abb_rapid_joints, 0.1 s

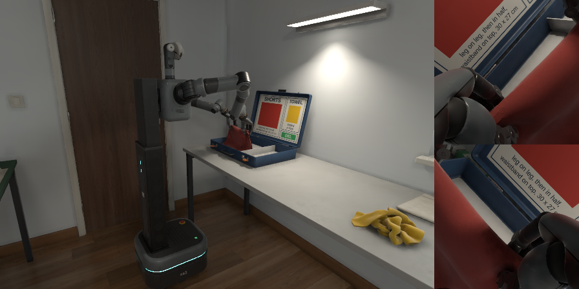R joints 94 52 -117 108 43 -39 93, 602 -70 155, -4 0 -100, 98 22 -4, 2, tips 17 43 120, 25 61 125, 6 61 125, -13 55 121. L joints 53 58 -69 107 44 -54 53, 612 122 157, -4 0 -100, -95 32 3, 4, tips 19 -43 121, 25 -63 125, 6 -63 124, -14 -59 121. Torso joints 730. Base. Camera -562 -1528 561, 51 82 -26, 85 -53 0
T_ROB_R: MoveAbsJ [93.8,52.4,-116.9,107.6,43.3,-38.7,92.9], vmax, fine, tool0;
T_ROB_R: g_MoveTo 1.7;
T_ROB_R: Set_thumb [17.1,43.1,120.5];
T_ROB_R: Set_index [24.8,61.4,124.7];
T_ROB_R: Set_middle [5.6,61.3,124.8];
T_ROB_R: Set_ring [-13.3,55.3,121.5];
T_ROB_L: MoveAbsJ [53.2,58.1,-68.6,107.3,44.2,-53.9,52.9], vmax, fine, tool0;
T_ROB_L: g_MoveTo 3.7;
T_ROB_L: Set_thumb [18.5,-42.7,120.9];
T_ROB_L: Set_index [25.0,-63.1,124.7];
T_ROB_L: Set_middle [5.6,-62.7,124.1];
T_ROB_L: Set_ring [-13.7,-59.3,121.4];
Set_torso [729.8];
Set_base [0.0,0.0,0.0];

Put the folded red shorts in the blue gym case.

T_ROB_R: MoveAbsJ [92.1,50.0,-116.8,103.0,44.5,-36.6,91.4], vmax, fine, tool0;
T_ROB_R: g_MoveTo 0.0;
T_ROB_R: Set_thumb [21.0,64.2,110.1];
T_ROB_R: Set_index [22.9,42.0,116.8];
T_ROB_R: Set_middle [5.6,51.6,120.1];
T_ROB_R: Set_ring [-13.3,54.8,121.3];
T_ROB_L: MoveAbsJ [53.4,55.5,-69.2,102.6,44.8,-51.9,51.1], vmax, fine, tool0;
T_ROB_L: g_MoveTo 0.0;
T_ROB_L: Set_thumb [20.5,-64.5,110.4];
T_ROB_L: Set_index [23.0,-44.8,117.6];
T_ROB_L: Set_middle [5.6,-53.2,120.2];
T_ROB_L: Set_ring [-13.8,-57.6,120.8];
